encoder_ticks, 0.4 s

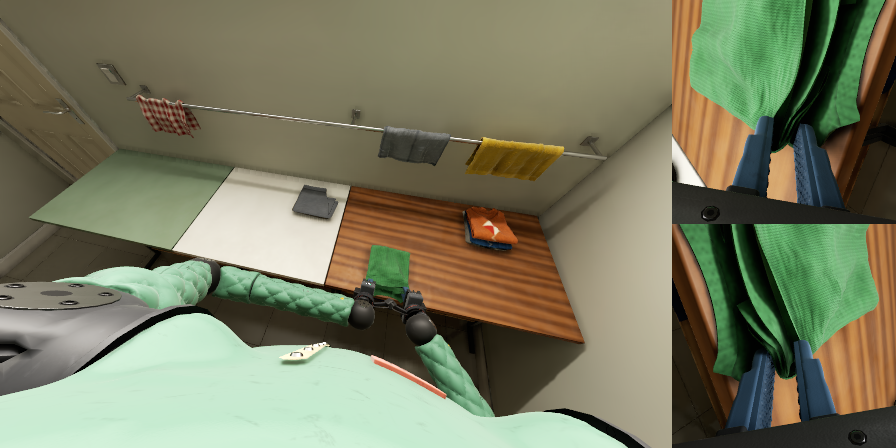R joints -22 28 -28 120 -19 -44 -42, 483 -172 35, 76 11 -64, 64 1 77, 17. L joints 27 30 -91 113 -24 -79 4, 483 -33 36, 76 -10 -64, -65 0 -76, 17. Torso joints 926. Base. Camera 128 16 896, 57 14 -81, 24 -97 0
1796,2370,1731,3414,1827,1544,1566,17,2351,2387,1010,3337,1770,1150,2093,17,926,0,0,2048

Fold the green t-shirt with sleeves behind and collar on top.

1790,2370,1731,3417,1822,1545,1567,16,2355,2388,1002,3340,1770,1146,2099,17,926,0,0,2048
